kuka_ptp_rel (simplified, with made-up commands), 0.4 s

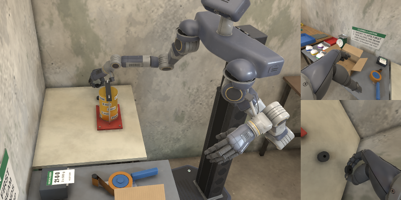R joints 85 44 -74 71 25 -48 -6, 464 -585 51, -8 -35 -93, 97 -23 0, 24, tips 15 26 124, 24 65 125, 6 65 125, -9 40 58, -21 40 52. L joints -42 -52 126 128 100 -83 32, 278 391 380, 49 -50 -71, -78 -62 -11, 96, tips 15 12 123, 21 -106 124, 4 -106 125, -13 -107 122, -28 -104 102. Torso joints 632. Base. Camera 828 1007 1132, -34 -73 -59, -92 38 7

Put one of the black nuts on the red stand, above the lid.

R: PTP_REL {A1 0.12, A2 0.29, A3 0.24, A4 0.88, A5 0.18, A6 -0.96, A7 0.01}
R: GRIP(9.0)
R: SET_ring({ring_x -0.5, ring_y 2.5, ring_z -1.7})
R: SET_little({little_x -0.4, little_y 1.0, little_z -0.4})
